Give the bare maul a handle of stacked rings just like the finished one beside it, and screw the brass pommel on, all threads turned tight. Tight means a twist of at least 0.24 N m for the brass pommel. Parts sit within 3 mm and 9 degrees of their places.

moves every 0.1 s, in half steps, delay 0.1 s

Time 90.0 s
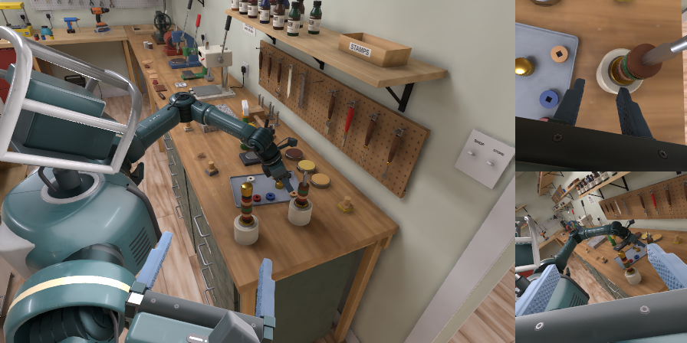C536 R484571310508506600596525491110e464640245 L527663456548588507516499401041e436605487

L518528536500538497500
L518528536500538497500
L520530536500540497500
L520530539500538497500
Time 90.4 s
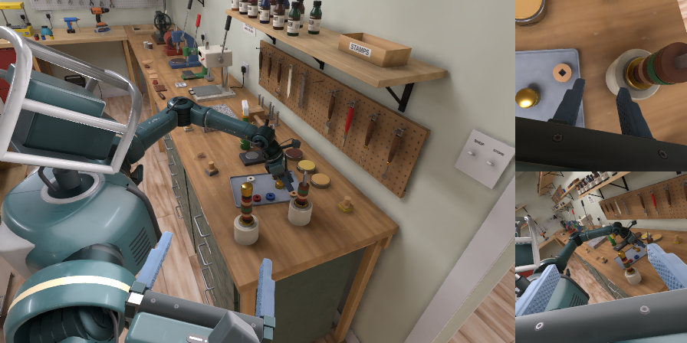C536 R483571310508506600596525491110e464640245 L531669463549587493489499401041e433610489

L520530539500538497500
L519530537500538497500
L520530536502540496500
L520528536502538496500
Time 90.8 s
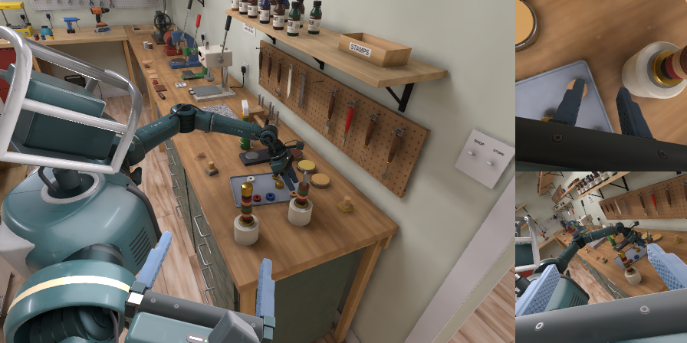C536 R483571310508506600596525491110e464640245 L535676471547586480462499408041e434616488

L516524531500532497500
L511518523501524499500
L505510511501514499500
hold
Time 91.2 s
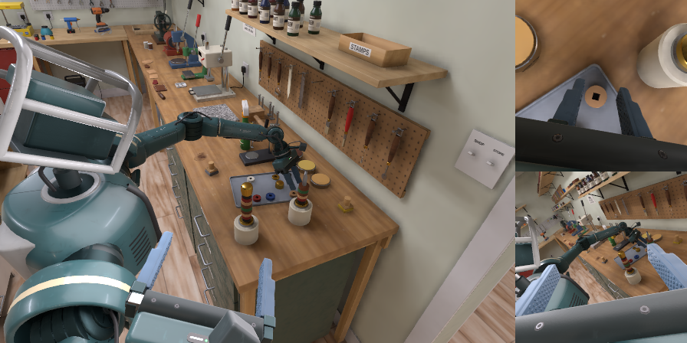C536 R484571310508506600596525491110e464640245 L538680477543586470443500418041e440622485

hold
hold
L498518504
L497538506
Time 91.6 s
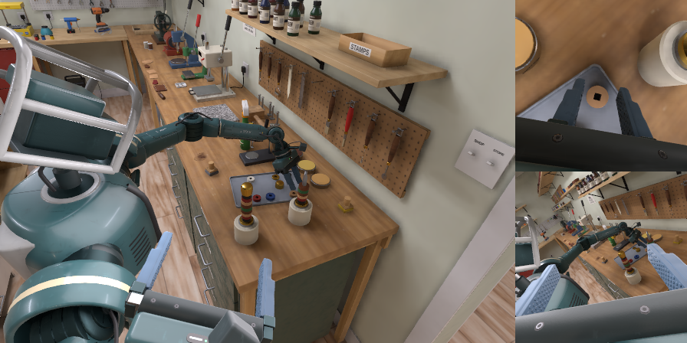C536 R483571310508506600596525491110e464640245 L538681478543585470443500418041e441622484

L498546504
L500540503
L500528500
L500518500
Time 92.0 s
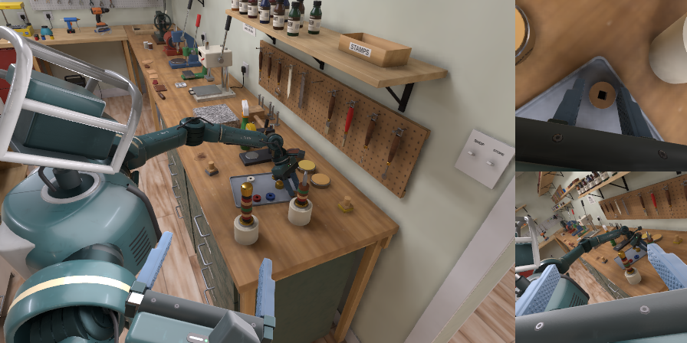C536 R484571310508506600596525491110e464640245 L537689478543585470443500418041e441626483

hold
hold
hold
L500500500500500500488
L500500500
